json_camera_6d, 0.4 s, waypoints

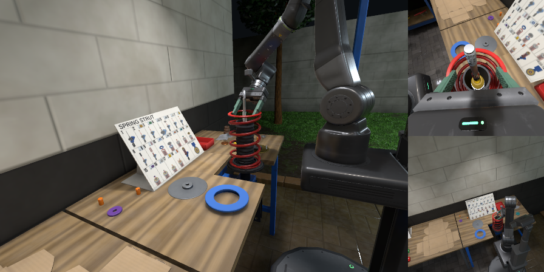R 171 -97 812, -46 86 -23, -67 -17 72, 93. Base. Camera 418, -8 -95 -30
{"arm": {"position": [0.171, -0.097, 0.812], "rotation": [-0.578, -0.486, -0.656, -0.671, -0.174, 0.720], "gripper": 0.093}, "base": [0.000, 0.000, 0.000]}

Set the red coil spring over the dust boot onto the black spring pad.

{"arm": {"position": [0.173, -0.100, 0.812], "rotation": [-0.575, -0.497, -0.650, -0.671, -0.168, 0.722], "gripper": 0.083}, "base": [0.000, 0.000, 0.000]}
